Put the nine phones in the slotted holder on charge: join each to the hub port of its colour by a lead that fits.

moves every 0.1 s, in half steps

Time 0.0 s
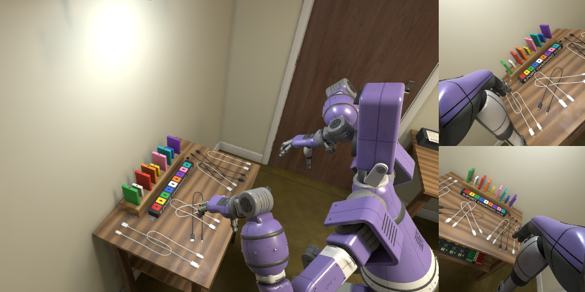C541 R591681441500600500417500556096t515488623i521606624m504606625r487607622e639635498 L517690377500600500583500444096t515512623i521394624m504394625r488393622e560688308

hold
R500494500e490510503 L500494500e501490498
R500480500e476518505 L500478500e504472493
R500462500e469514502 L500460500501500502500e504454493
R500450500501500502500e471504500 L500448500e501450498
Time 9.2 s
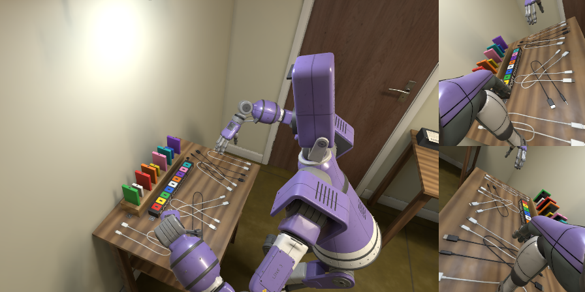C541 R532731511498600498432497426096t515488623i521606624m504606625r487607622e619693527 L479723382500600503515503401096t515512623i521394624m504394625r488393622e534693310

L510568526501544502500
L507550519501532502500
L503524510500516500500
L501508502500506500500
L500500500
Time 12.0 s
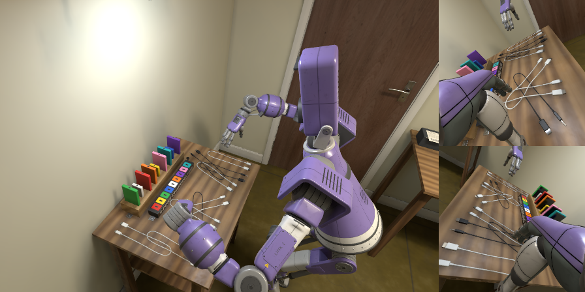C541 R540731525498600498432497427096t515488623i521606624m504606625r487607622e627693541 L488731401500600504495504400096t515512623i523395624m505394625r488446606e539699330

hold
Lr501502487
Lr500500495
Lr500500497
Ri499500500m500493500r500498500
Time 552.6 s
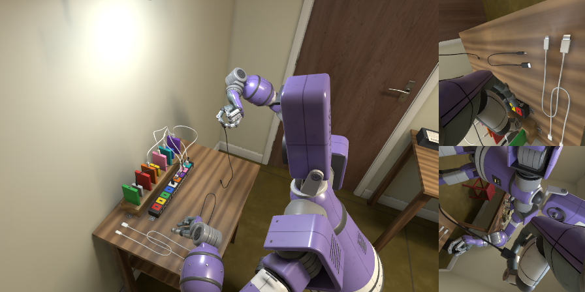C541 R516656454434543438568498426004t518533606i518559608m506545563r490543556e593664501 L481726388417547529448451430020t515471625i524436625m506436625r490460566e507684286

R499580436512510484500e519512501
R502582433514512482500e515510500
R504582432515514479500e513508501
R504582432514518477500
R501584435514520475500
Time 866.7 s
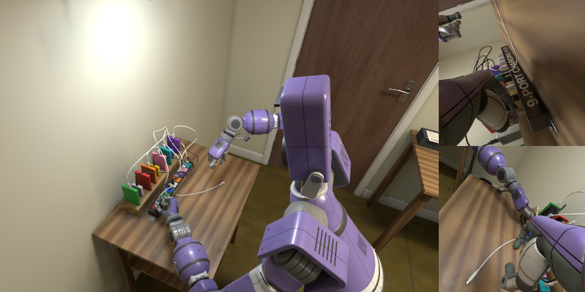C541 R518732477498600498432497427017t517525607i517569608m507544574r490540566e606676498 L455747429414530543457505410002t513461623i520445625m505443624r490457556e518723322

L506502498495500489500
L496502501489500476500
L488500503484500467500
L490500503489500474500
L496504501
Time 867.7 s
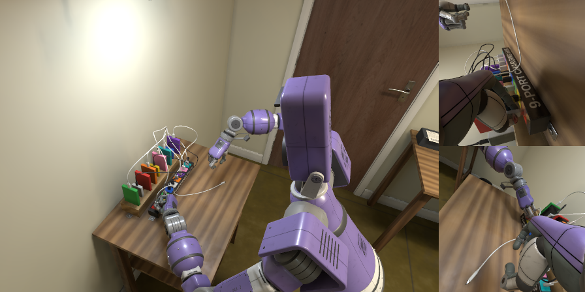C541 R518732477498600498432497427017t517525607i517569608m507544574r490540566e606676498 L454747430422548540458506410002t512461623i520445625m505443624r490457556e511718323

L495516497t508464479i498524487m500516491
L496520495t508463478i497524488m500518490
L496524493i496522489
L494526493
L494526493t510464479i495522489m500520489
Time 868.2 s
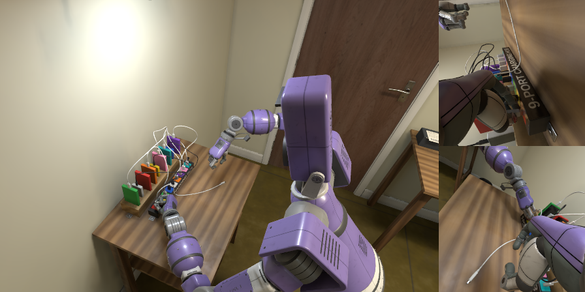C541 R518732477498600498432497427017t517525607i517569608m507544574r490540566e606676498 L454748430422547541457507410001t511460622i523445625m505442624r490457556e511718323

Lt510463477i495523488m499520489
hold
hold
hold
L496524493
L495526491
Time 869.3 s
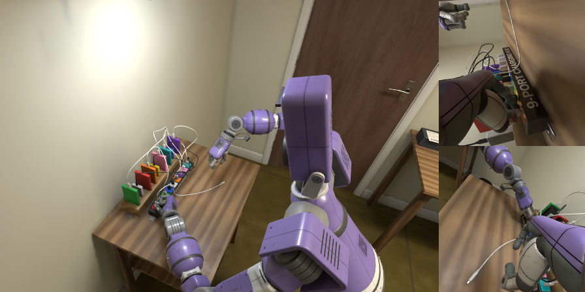C541 R518732477498600498432497427017t517525607i517569608m507544574r490540566e606676498 L454748430422547541457508410001t511459622i523445625m507442624r490457556e511718323

hold
L495534489
L495538489
hold
hold
L495528489t510465479m498519489
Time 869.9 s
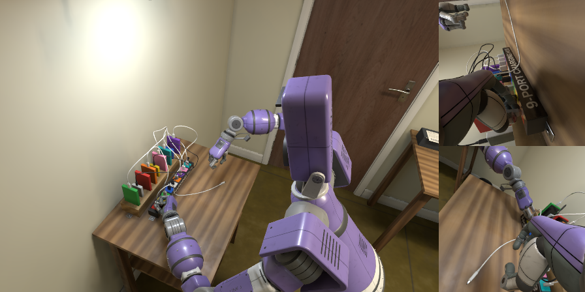C541 R518732477498600498432497427017t517525607i517569608m507544574r490540566e606676498 L454749430422546542457508410000t511459621i523445625m507442624r490457556e511718322

L495520491t509466481i496522489m498518490
L495512491t509468483i496521490m499517491
L496506493
Lt509470484
Lt506470484i495521490
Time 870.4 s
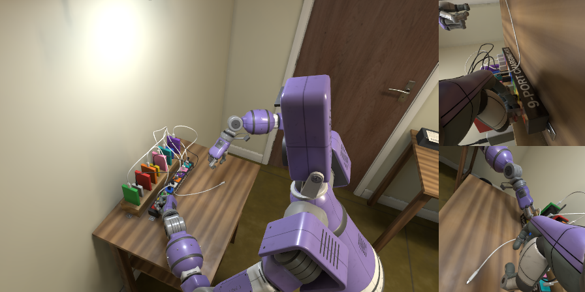C541 R518732477498600498432497427017t517525607i517569608m507544574r490540566e606676498 L454748430422548540457507410001t513459622i524444626m510442624r490457556e511718322

Lm495516492
Lt506471485i494520491
L498514492496500499500
hold
L499516490i492518492m502514493
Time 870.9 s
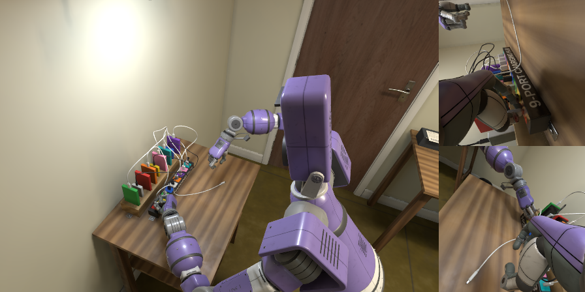C541 R518732477498600498432497427017t517525607i517569608m507544574r490540566e606676498 L454747430422548541457507410001t514461623i528446625m503443624r490457556e511718322

L499516490
L498512494
L498506499t503477489i495515493m499511494
Lt501492497i499506498m499504498
L498504499t500501500i501500500m499500500
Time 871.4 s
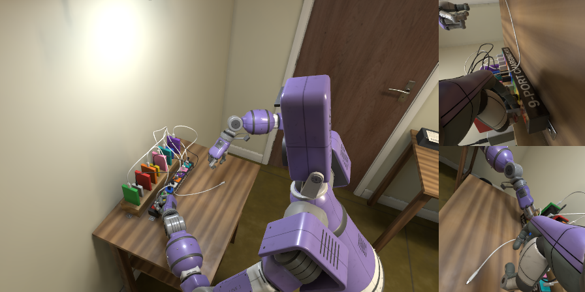C541 R518732477498600498432497427017t517525607i517569608m507544574r490540566e606676498 L454748430422549540457506410003t513460623i524443626m506441625r490457556e511718322

Lt501502500i501499500m499499500
Lt501502500i501499500m499499500
Lt501502500i501498500m500498500
Lt501502500m500497500
Li501497499m500498500
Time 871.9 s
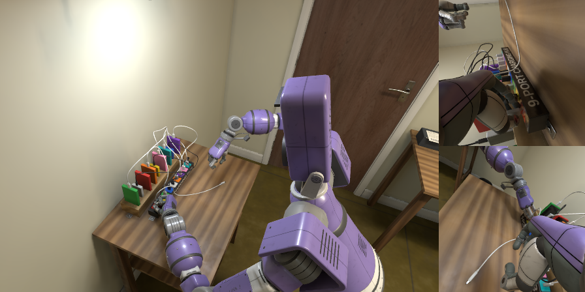C541 R518732477498600498432497427017t517525607i517569608m507544574r490540566e606676498 L453748429422549540458506410008t514464623i526442626m506439625r490457556e511718323

Lm500501500
hold
Lm500502500
L502502501498500501500
L504498505488496501500i501498501
L504496507480492502500
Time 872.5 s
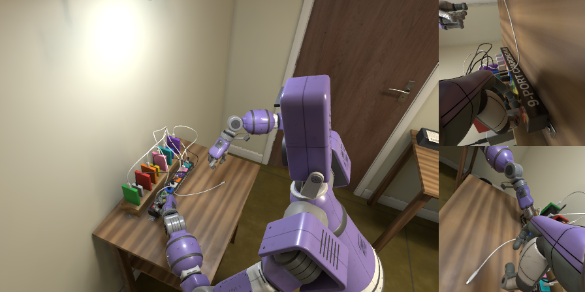C541 R518732477498600498432497427017t517525607i517569608m507544574r490540566e606676498 L454748430422549538458503409009t514465623i526441625m506440625r490457556e511718324

L504496505484492502500e518518528
Lt501502502i498502501m501501501r500503510
L501500502498498501500t501500502i497506500m501503501
Lt501498501i498508499
Lt500495500i499508499m500505500
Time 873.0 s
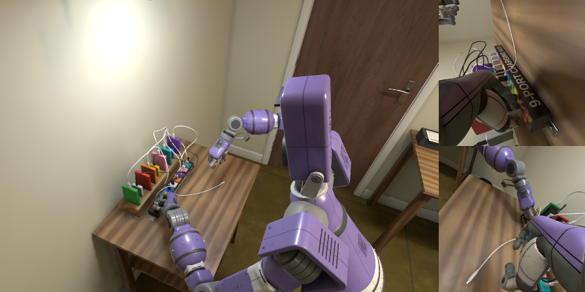C541 R518732477498600498432497427017t517525607i517569608m507544574r490540566e606676498 L454747430420551531462496408007t515466624i524443626m506444625r490460565e514721327

Lt500499500i500502500m500505500
Lt501492497i498505498m500503498
Lt503478491i497511495m499508495r500500498
Lt504466483i496517492m499513491r500500497
Lt504465482i496518491m499515491
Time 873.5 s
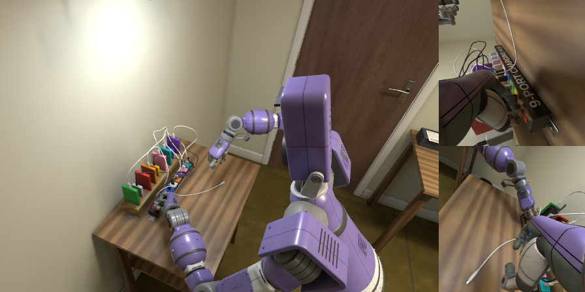C541 R518732477498600498432497427017t517525607i517569608m507544574r490540566e606676498 L454747430420551531462496408002t515463624i525446626m507446625r490460564e514721327

Li494518491r500500497
Lt504466483m497516491r500500497
Li495519491
Li491516493r500500497
L500500500500500500500
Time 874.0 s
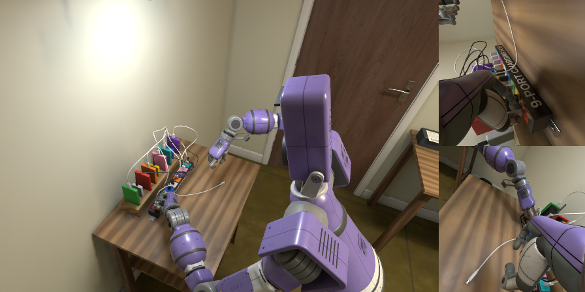C541 R518732477498600498432497427017t517525607i517569608m507544574r490540566e606676498 L454747430420551531462496408002t516463624i526446625m505446625r490460560e514721327

Li493518491r500499497
hold
hold
Lr500499499
hold
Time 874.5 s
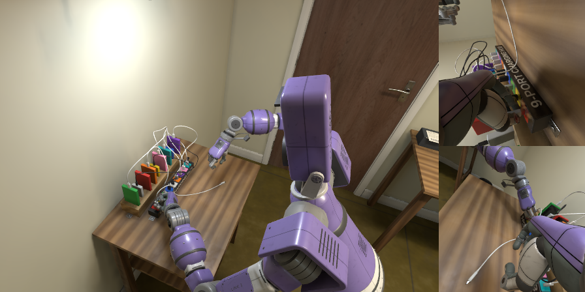C541 R518732477498600498432497427017t517525607i517569608m507544574r490540566e606676498 L454747430420551531462496408002t515463624i523446625m505446625r490458557e514721327

Lt503474489i497514494m500513493
Lt501491497i499505498m500505498
Lt500501500i500499500m501500500r500501501
Li500499500m501499500
Lt500501500i500498500m500498500
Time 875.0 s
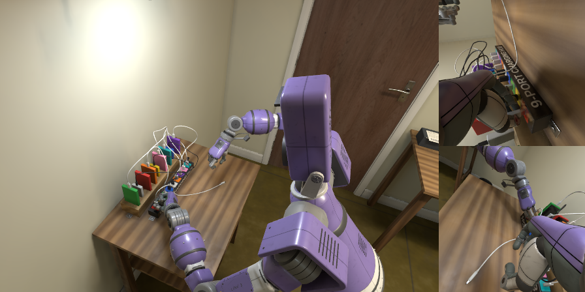C541 R518732477498600498432497427017t517525607i517569608m507544574r490540566e606676498 L454747431420551531462496408006t514465624i523444626m505444626r490459557e513721328

Lt501501500i500498500m500498500
Lt501504500i500494500m500495500r500500501
L500500500i500495500m501494500r500501504
Lt500502500m501494500r500501506
Lt500499500m501494500r500501506
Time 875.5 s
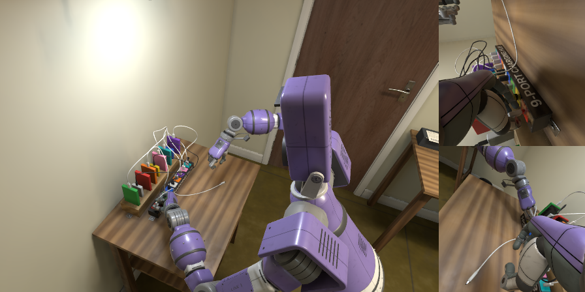C541 R518732476498600498432497427017t517525607i517569608m507544574r490540566e606676498 L454747430420551531462496408014t515469624i523439626m505441624r490460562e513721327

Lt500499500m502494501r500500504
Li501500500m502493502
Lr500499501
Lm501493502
Lm501493502r500500501
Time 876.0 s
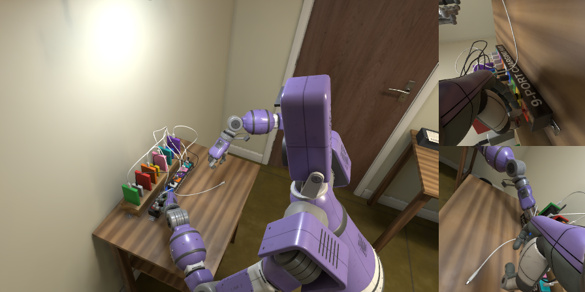C541 R518732476498600498432497427017t517525607i517569608m507544574r490540566e606676498 L454747430420551531462496408013t515468624i524439626m507440624r490460565e513721327

Lm501492503
L502504499503500497500
L501504496509500493500
hold
L502504499
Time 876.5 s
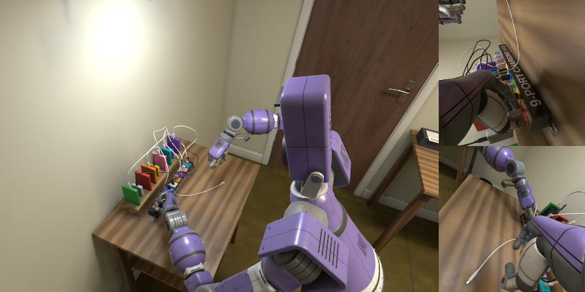C541 R518732477498600498432497427017t517525607i517569608m507544574r490540566e606676498 L454747430421552533462501408015t515468624i524439626m507437626r490460566e513720326

Lm500495502
Lm500496502
L502502501
Lm500497501
hold
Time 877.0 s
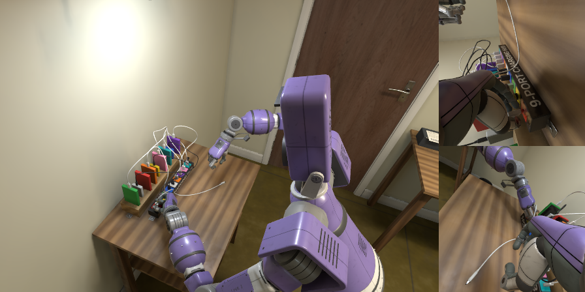C541 R518732477498600498432497427017t517525607i517569608m507544574r490540566e606676498 L454747429421552533462501408015t515468624i524439626m506437626r490460566e514721326

Lm500497500
Lm500498500
hold
hold
L504500499m501498500
L504498499
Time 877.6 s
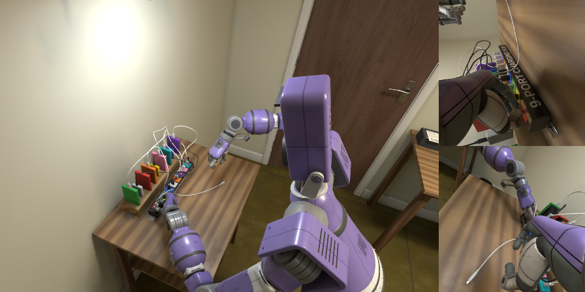C541 R518732477498600498432497427017t517525607i517569608m507544574r490540566e606676498 L454747429421552533462501408015t515468624i524439626m506438625r490460566e514721326

L504498499
L504498499m500499501
L504498499
hold
hold
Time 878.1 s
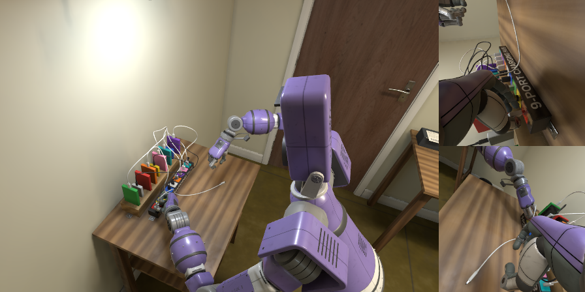C541 R518732477498600498432497427017t517525607i517569608m507544574r490540566e606676498 L455747429421552533462501408015t515468624i524439626m506437626r490460566e514721325

Lm500501499
Lm500502499
hold
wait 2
L499498498
L499496498
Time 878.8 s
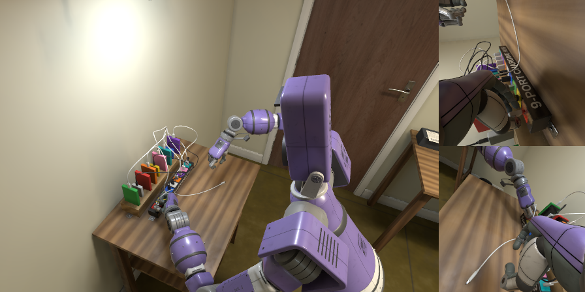C541 R518732477498600498432497427017t517525607i517569608m507544574r490540566e606676498 L455746429421552533462501408014t515468624i524439626m506439625r490460566e514721325

hold
L502496499
hold
hold
hold
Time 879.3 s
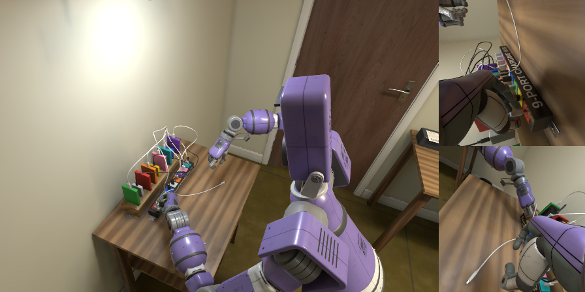C541 R518732477498600498432497427017t517525607i517569608m507544574r490540566e606676498 L455746429421552533462501408014t515468624i524439626m506439625r490460566e514721325

Lt500496500i500506500m500505500
hold
Lt500496500i500507499m500505500
Lt500496500i499507499m500505500
Lt500499500i499502500m500501500
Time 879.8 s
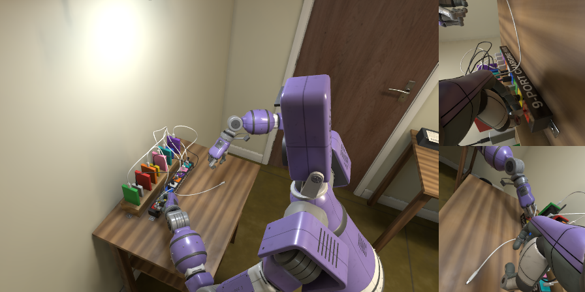C541 R518732477498600498432497427017t517525607i517569608m507544574r490540566e606676498 L455746429421552533462501408006t515465625i524445626m507444626r490460566e514721325

Lt501494498i499504499m500503498r500500499
Lt501489497i499506498m499506497r500500497
hold
Lr500500497
Li498506498r500500497
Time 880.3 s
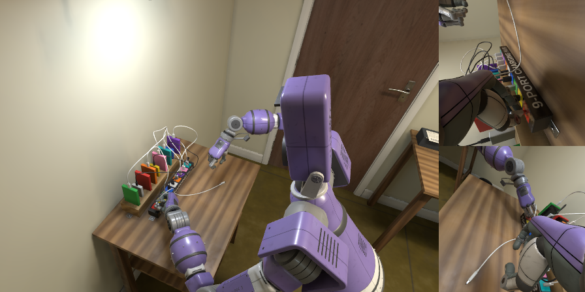C541 R518732477498600498432497427017t517525607i517569608m507544574r490540566e606676498 L455746429421552533462501408004t515464625i524446626m506445625r490460563e514721325

hold
Lr500500497
hold
L498500501497500497500t501487496i499507497m500506497r500499497
L497498503493496491500
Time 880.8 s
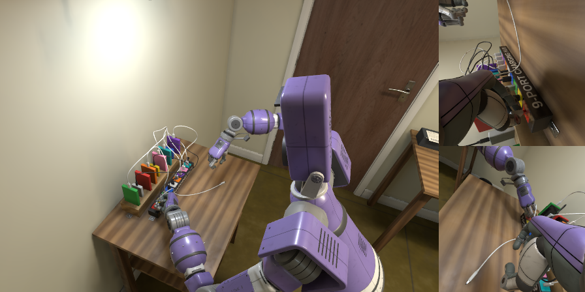C541 R518732477498600498432497427017t517525607i517569608m507544574r490540566e606676498 L455746429422554532462500408004t515464625i524446626m506445625r490459558e514721325

L495498505490494486500r500499498
L495498505489494484500r500499498
L493498504489494484500
L495500504489494484500
L495500504487492483500r500499499
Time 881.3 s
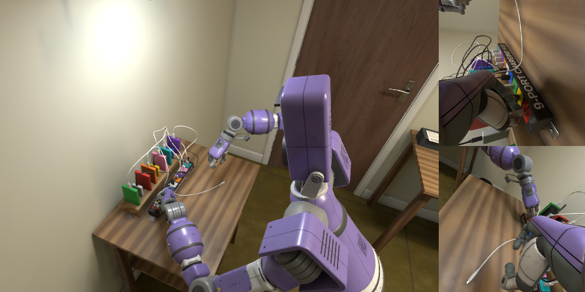C541 R518732477498600498432497427017t517525607i517569608m507544574r490540566e606676498 L454746430429566523467497406004t515464625i525446626m506445625r490458556e511718330

L493500504487492483500
L495502505490494488500
hold
hold
L499504498499500498500
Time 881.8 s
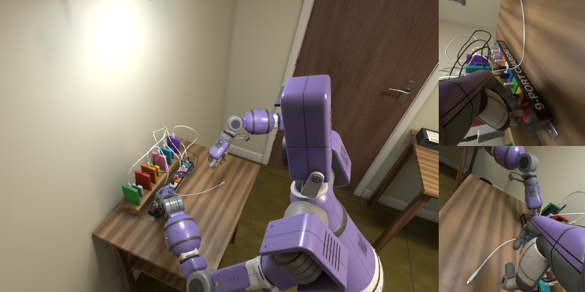C541 R518732477498600498432497427017t517525607i517569608m507544574r490540566e606676498 L453746430433572517470494405004t515464625i525446626m506445625r490457555e508716335

hold
hold
L500504500502500508500
L500504500506500513500
L502504499508500514500
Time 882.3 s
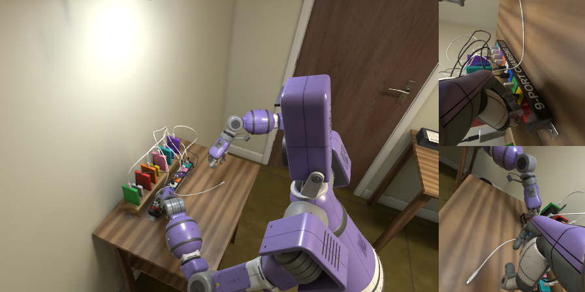C541 R518732477498600498432497427017t517525607i517569608m507544574r490540566e606676498 L453746430430569518470495405004t515464625i525446625m506445625r490457555e509717334

L501504498508500514500
L499504498509500516500
L499504498509500516500
L499504498509500516500
L500504500507500517500
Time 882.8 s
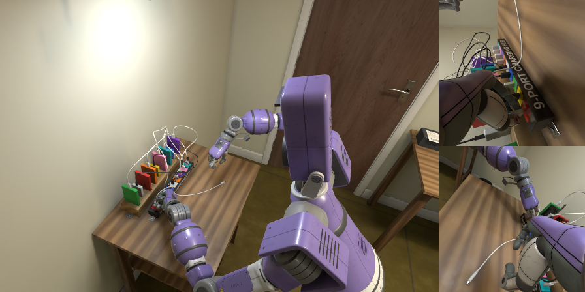C541 R518732477498600498432497427017t517525607i517569608m507544574r490540566e606676498 L454746430422558523471498404004t515464625i525446625m506445625r490457555e514721331

L500504500507500517500
L500504500507500517500
L498504499505502511500
hold
hold
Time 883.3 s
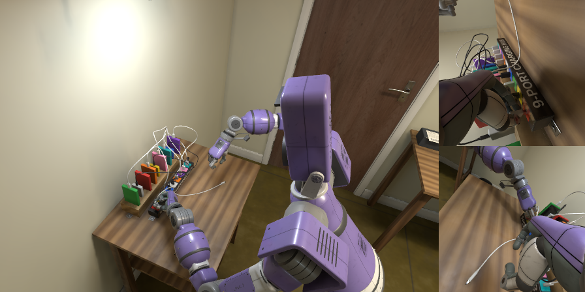C541 R518732477498600498432497427017t517525607i517569608m507544574r490540566e606676498 L454746430417550525470499405003t514464625i525446625m506445625r490457555e517723329

hold
hold
L500496500497500490500t502489497
L500490500493500481500m499505498
L496488501486502471500i498506498
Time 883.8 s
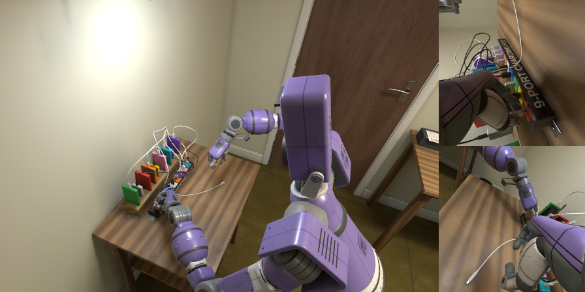C541 R518732477498600498432497427017t517525607i517569608m507544574r490540566e606676498 L454745430422557523470498405004t515465625i525446625m506445625r490457555e515722329

L495490504481506462500
L493492504483504461500
L493494504486502466500t501490497
L497500505492500479500m500505498
L499502502
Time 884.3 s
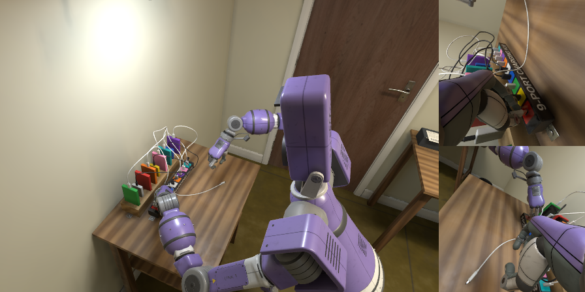C541 R518732477498600498432497427017t517525607i517569608m507544574r490540566e606676498 L453745431440578517467495406004t515464625i524446626m506445626r490457555e505713335

L498504501499500498500
L498506501
L496504501
L494504502
L492504502
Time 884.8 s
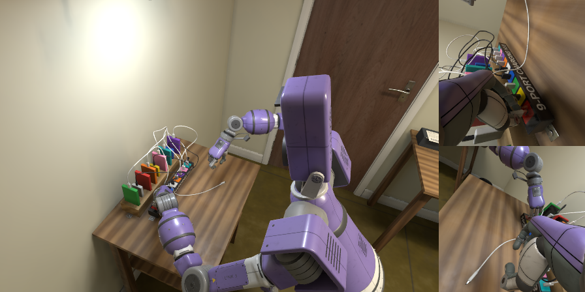C541 R518732477498600498432497427017t517525607i517569608m507544574r490540566e606676498 L453745431440578518467496406004t515464625i524446626m506445626r490457555e505712336

L492504502
L492504502
L492504502
L490504503
hold
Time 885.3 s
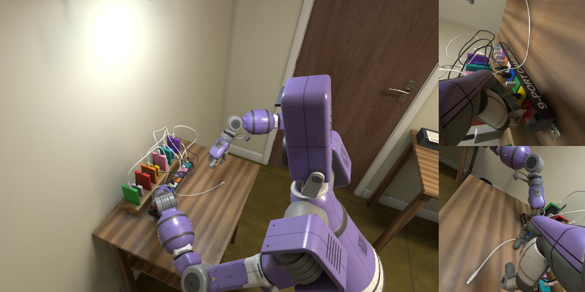C541 R518732476498600498432497427017t517525607i517569608m507544574r490540566e606676498 L452745431440578518466496406004t515465625i524446626m506445626r490457555e504712336

L492504502
hold
hold
hold
hold
hold
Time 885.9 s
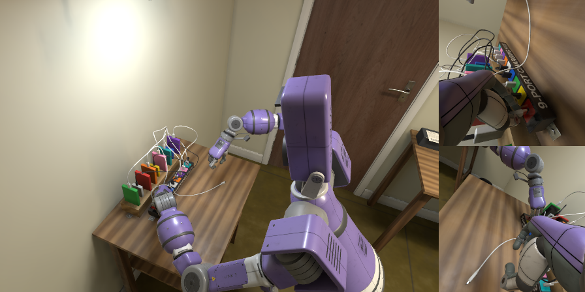C541 R518732477498600498432497427017t517525607i517569608m507544574r490540566e606676498 L451745431440578518466496406004t515465625i524446626m506445626r490457555e504712337

L498502501497502503500t501488496i498507498m500506497r500500501
L502502499495504505500t502483494i498509497m500508496
L504504499499502511500t502482494
L508506498504500515500m499508496
L512508497508500521500
